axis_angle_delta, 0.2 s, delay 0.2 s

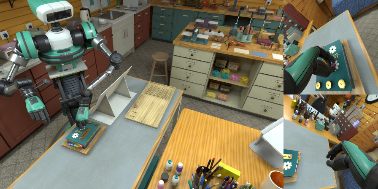R 551 -234 278, 25 3 -97, 95 17 25, 4, tips 15 37 124, 23 56 126, 6 56 126, -10 40 66, -21 39 60. L 489 -61 80, 0 -1 -100, -80 60 0, 5, tips 16 -36 124, 25 -58 126, 6 -54 124, -10 -43 56, -22 -42 51. Base. Camera 1383 -160 977, -67 41 -61, 52 86 1

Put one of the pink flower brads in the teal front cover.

right position: 0.0 0.0 0.0; thumb: 0.0 0.0 0.0; index: 0.0 -0.1 0.0; middle: 0.0 -0.1 0.0; ring: 0.0 0.0 0.0; little: 0.0 0.0 0.0
left position: 0.0 0.0 0.0; rotation: 0.21 0.94 -0.28 0.1; gripper: 0.6; thumb: 0.0 0.1 0.0; index: 0.0 -0.1 0.0; middle: 0.0 -0.1 0.0; ring: 0.0 0.0 0.0; little: 0.0 0.0 0.0
base: 0.0 0.0 0.0
